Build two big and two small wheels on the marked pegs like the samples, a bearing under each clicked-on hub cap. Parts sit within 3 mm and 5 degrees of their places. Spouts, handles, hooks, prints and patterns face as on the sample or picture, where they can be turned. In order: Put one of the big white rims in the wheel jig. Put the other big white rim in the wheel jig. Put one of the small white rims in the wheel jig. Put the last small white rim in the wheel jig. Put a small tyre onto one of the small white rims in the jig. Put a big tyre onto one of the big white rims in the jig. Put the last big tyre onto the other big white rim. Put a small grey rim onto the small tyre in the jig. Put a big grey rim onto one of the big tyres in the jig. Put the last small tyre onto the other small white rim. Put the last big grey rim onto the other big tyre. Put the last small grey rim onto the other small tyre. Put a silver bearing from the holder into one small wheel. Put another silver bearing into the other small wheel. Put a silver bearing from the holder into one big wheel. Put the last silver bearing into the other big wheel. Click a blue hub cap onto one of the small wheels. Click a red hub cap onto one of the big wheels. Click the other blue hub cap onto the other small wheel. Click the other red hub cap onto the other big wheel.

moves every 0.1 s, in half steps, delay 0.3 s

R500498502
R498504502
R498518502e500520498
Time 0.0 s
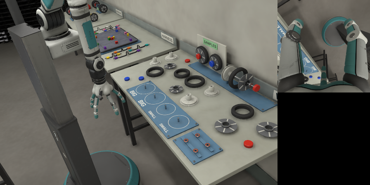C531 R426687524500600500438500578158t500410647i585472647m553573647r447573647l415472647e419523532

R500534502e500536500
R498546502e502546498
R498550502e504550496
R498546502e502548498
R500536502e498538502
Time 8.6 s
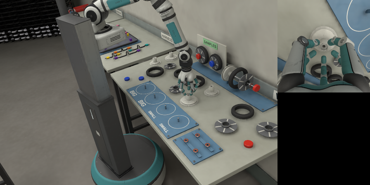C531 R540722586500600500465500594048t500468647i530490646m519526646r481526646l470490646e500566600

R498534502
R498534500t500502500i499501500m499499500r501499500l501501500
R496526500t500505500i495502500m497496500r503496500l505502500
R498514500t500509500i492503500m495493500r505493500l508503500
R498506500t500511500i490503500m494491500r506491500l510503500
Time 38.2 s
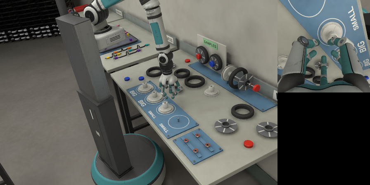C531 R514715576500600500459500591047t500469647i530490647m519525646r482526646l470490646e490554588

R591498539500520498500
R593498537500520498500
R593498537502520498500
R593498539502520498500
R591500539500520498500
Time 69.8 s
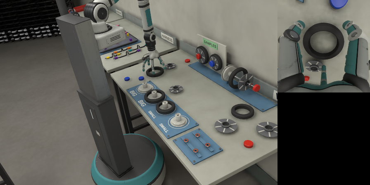C531 R491728697500600499512501599155t500414647i581474646m550569647r450569647l419474647e481565687

hold
R500498496
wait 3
R500510498
R500520496
R500526496
R500528498t500502500i498501500m499498500r501499500l502500500
R500522498t500506500i495502500m497495500r503496500l505501500
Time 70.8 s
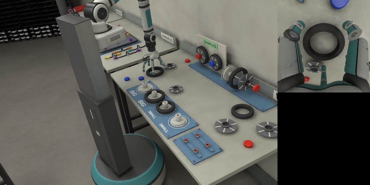C531 R491730696500600500512500599155t500414647i581474646m550569647r450569647l419474647e482566687

R500514498t500509500i492503500m495493500r504494500l508502500
Rt500510500i490503500m494492500r506492500l509503500
R500500496t500508500i495501500m497496500r506492500l509503500
Rt500499500i495501500m497496500r502497500l504502500
Ri494502501m497495501r502497501l504501501
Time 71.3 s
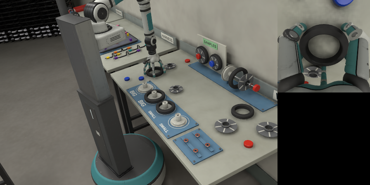C531 R491736696500600500512500599141t500422647i575476647m546564647r454564647l425475647e483572688

Rt500505502i484505502m490487502r507489502l513504502
Rt500514502i475508501m485479501r515480501l524508501
Rt500516502i473509501m484478501r516478501l527510501
R498490498i473509500m484478500
R498478494
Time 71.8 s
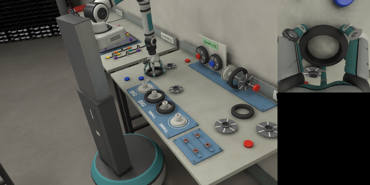C531 R492736696500600500512500599134t500423648i571477647m543560647r456560647l429476647e483572688

R496460486
R493446476
R485444458500502500500
R478450441500504500500
R476460427
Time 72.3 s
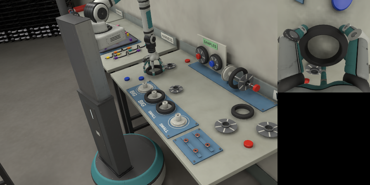C531 R491730695500600500512500599132t500424648i571477647m543559647r457559647l429476647e482568687

R474472421500502500500
R472482419500502500500
R469488417500504500500
R471492415
R471496415498502500500
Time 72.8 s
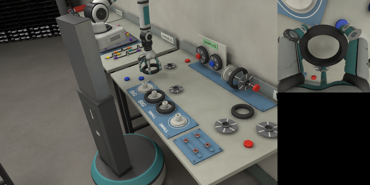C531 R484719677500600500515500599132t500424648i571477647m543559647r457559647l429476647e484555678

R469498415498502500500
R469500417500502500500
R472508421500504500500
R474518429
R480528451
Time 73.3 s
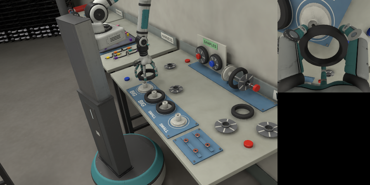C531 R476718654500600500517500599132t500424648i571477647m543559647r457559647l429476647e493555663

R487534470
R494530486498502500500
R498520496
R498510500
R500504500
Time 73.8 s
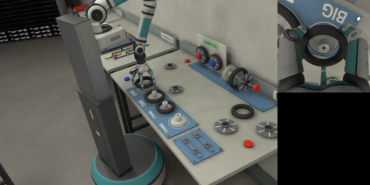C531 R471725640500600500519500598132t500424648i571477647m543559647r457559647l429476647e503565646

hold
Rr516480500l527510500
R498498498
hold
hold
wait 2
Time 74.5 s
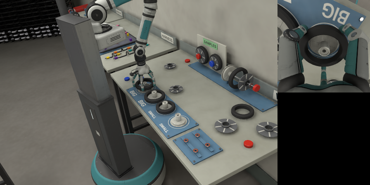C531 R472727640500600500519501598132t500424648i571477647m543559647r457559647l429476647e504568647

R498500500
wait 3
R496508498
R496520498
R496522500
R500518500t500511501i479507501m488484501r512485501l520507501
R498512498t500504501i493502501m496495501r504495501l507502501
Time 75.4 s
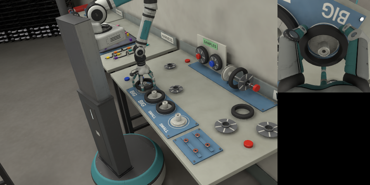C531 R471728640500600500519501598132t500424648i571477647m543559647r457559647l429476647e504570647

R498508498t500499500i501500500m500501500r500501500l499500500
hold
hold
hold
Rt500499500i501500500m501500500r499500500l499500500
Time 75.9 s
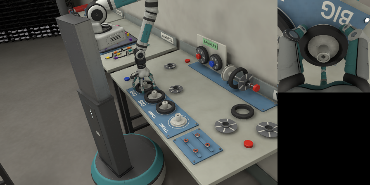C531 R471733640500600500519501598135t500423648i572476647m544560647r456560647l428476647e505575647

Rt500495500i505498500m503504500r497504500l495498500
R498494498t500493499i507498500m505507500r495506500l493498500
R498490498t500496499i505498500m504506500r496505500l495499500
R500482498t500499499i502500500m502503500r499502500
R500472500t500506500i498501500m499499500l502501500
R504456508t500509500i494502500m496495500r503496500l505502500
R513446518t500511500i491503500m494493500r505493500l508503500
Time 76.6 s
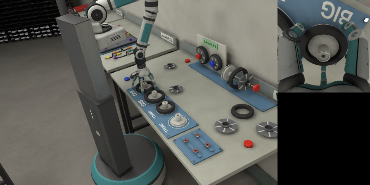C531 R471732640500600500519501598150t500416647i579474646m549567647r451567647l421474647e505574647

R525456537t500509500i490503500m494491500r506492500l510503500
R538472557t500506500i489503500m494491500r506492500l510503500
R546484565t500504500i489504500m494491500r506492500l511504500
R548490567t500504500i489504500m493491500r506492500l511504500
R548494567t500505500i489504500m493491500r506492500l511504500
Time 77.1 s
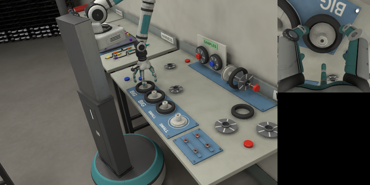C531 R476721646500600499519501598129t500429647i569477646m543559647r457559647l430477647e500561652

R548496567t500506500i489504500m493491500r506491500l511503500
R548498567t500508500i489504500m493491500r506491500l511503500
R548498565t500508500i489504500m493491500r507491500l511504500
R544498559t500508500i489503500m493490500r507491500l511504500
R540500553t500509500i489503500m493490500r507491500l511504500
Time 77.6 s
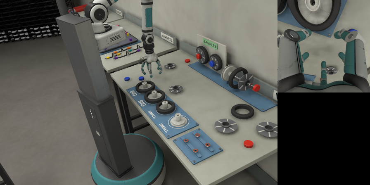C531 R489719665500600499519501598103t500436647i553483646m533546647r465547647l446482647e492555666

R540500553t500510500i495501500m496494500r507490500l506502500
R544498561t500511500i495501500m497495500r504495500l505502500
R546498565t500511500i496501500m498497500r504495500l504501500
R548502567t500504500i499501500r502498500l502500500
R548504567t500504499i492503498m495493498r506492497l509503498
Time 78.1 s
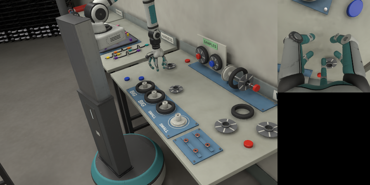C531 R501719682499600499519501598073t500450647i540487647m524534647r475534647l460487647e488556673

R548504565t500502500i499500500m499499500r500499500l501500500
R546508563i499500500m499499500r501499500l501501500
R544514561t500508498i492502497m495494497r504494497l508503497
R538520553t500503500i501500500m501502500r499502500l499500500
R529524539t500501500
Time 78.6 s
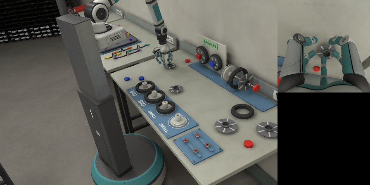C531 R515720701500600499519501598058t500459647i534489646m521529646r479529646l466489646e487561679

R519526523502500498500
R508522508i503499501l497499501
R502514500
R500506498
hold
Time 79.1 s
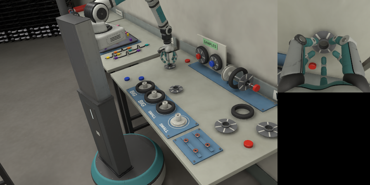C531 R523727713500600499519501598059t500462646i535489646m522530646r478530646l465489646e487572683

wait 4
R500498496
hold
hold
hold
R500506498
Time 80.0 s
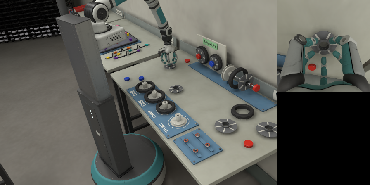C531 R523729713500600500519500598060t500462646i536488646m522531646r478531646l464489647e487575684

R500514498
R500518498
R500518498t500501500i499500500m499499500r501499500l502500500
R498516496t500505500i496501500m497496500r503496500l505501500
R500510498t500508500i492503500m495493500r505493500l508503500
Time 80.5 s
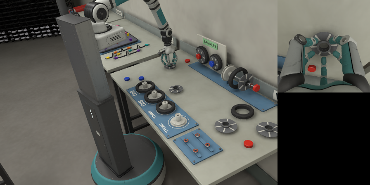C531 R523731713500600500519500598060t500462646i536488646m522531646r478531646l464489647e488576684

R500504498t500510500i490503500m494491500r506491500l510503500
Rt500511500i489504500m494491500r506491500l510503500
Rt500501500i497501499m498497499r502497499l503501499
R500500498t500504496i492503495m495493495r504494495l509503495
Rt500509494i486504492m492488492r508489492l515505491
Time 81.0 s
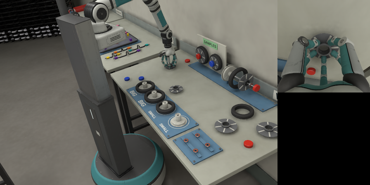C531 R523734713500600500519500598043t500470647i529490647m517524647r483524647l472491647e488580684

Rt500510495i485505493r508489493
hold
R498488496
R498476494m492488494l514504494
R500460486500502500500
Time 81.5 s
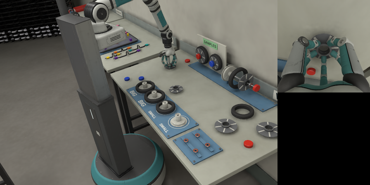C531 R523734713500600500519500598041t500471645i528491646m516523646r484522645l473491646e488580684

R497448470500504500500
R492444446500506500500
R488446424500508500500
R485458410500508500500
R485468402500508502500
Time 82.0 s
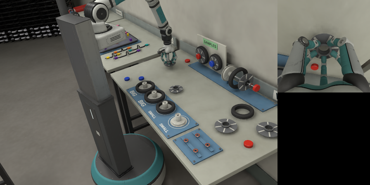C531 R522725708501600500521500598040t500471645i528491646m516523646r484522645l473491646e488572682

R485478398500508502500
R485484396500508500500
R483490396498508500500
R483494396498508500500
R485496396500508500500
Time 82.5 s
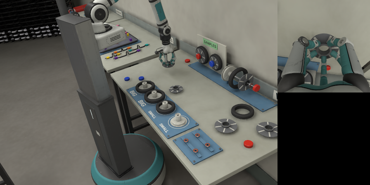C531 R519716683500600500529500596040t500471645i528491646m516523646r484522645l473491646e491557669

R483498396500508500500
R483498396498508500500
R483498398498508500500
R485498398500508500500
R485498396500508500500
